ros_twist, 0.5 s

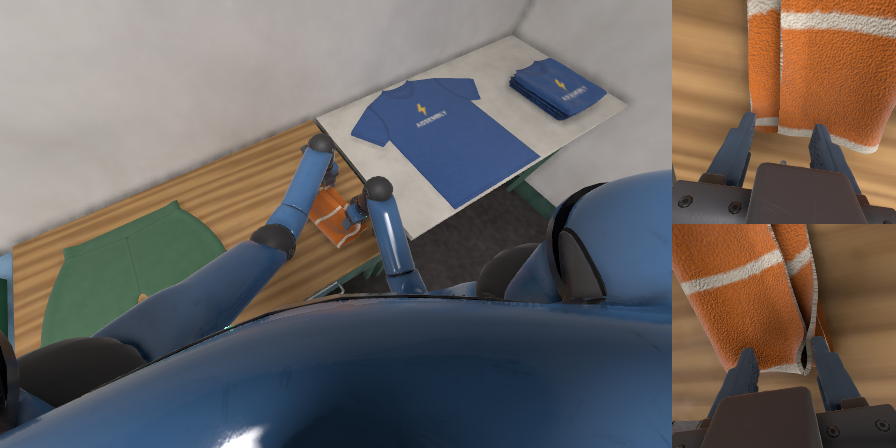R 432 -145 222, 12 19 -97, 33 -93 -14, 54. L 598 -72 220, 9 0 -100, -34 94 -3, 54. Base. Camera 91 -13 959, 42 -9 -90, -20 -98 0

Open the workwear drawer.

right_twist: {linear: {x: 0.001, y: -0.001, z: 0.003}, angular: {x: -0.01, y: -0.01, z: 0.00}}
right_gripper: {position: 0.057}
left_twist: {linear: {x: 0.000, y: 0.000, z: 0.003}, angular: {x: 0.00, y: 0.00, z: 0.00}}
left_gripper: {position: 0.054}
cmd_vel: {linear: {x: 0.000, y: 0.000}, angular: {z: 0.000}}
